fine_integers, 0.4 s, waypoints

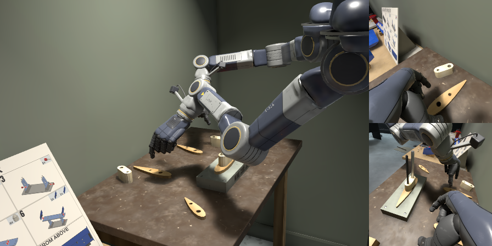R 444 -300 133, -41 15 -90, 34 94 0, 38, tips 15 10 124, 15 83 126, 7 43 74, -10 40 66, -21 39 60. L 580 -78 87, 28 -22 -93, -58 -81 2, 42, tips 15 -8 124, 15 -86 126, 6 -43 74, -10 -40 66, -21 -39 60. Base. Camera 242 918 509, 24 -92 -30, -97 -23 -6
44440,-30038,13260,-4616,-26568,-1071,3762,1480,1036,12429,1516,8262,12567,654,4334,7420,-993,4018,6613,-2150,3910,5974,58031,-7829,8712,28293,-9024,5200,4210,1467,-753,12447,1455,-8607,12571,620,-4318,7406,-961,-4020,6624,-2122,-3928,5983,0,0,0

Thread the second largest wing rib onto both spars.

44473,-30072,13233,-4615,-26566,-1067,3756,1487,1045,12431,1519,8280,12567,652,4330,7425,-958,4033,6546,-2096,3833,5907,59563,-7473,5424,29769,-5108,6104,4219,1470,-745,12446,1452,-8608,12569,622,-4319,7415,-962,-4021,6625,-2097,-3961,5970,-13,-2,1
